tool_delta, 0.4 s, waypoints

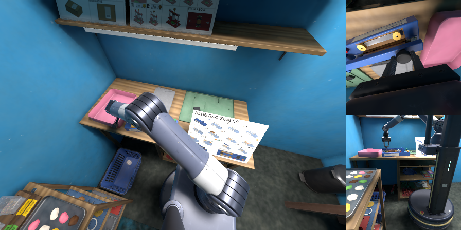R -295 681 438, 3 94 34, -100 0 9, 41. Base. Head 14 56. Camera 1605, 0 83 56, 100 0 0

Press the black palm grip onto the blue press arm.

R499500495500502500490 B500500500
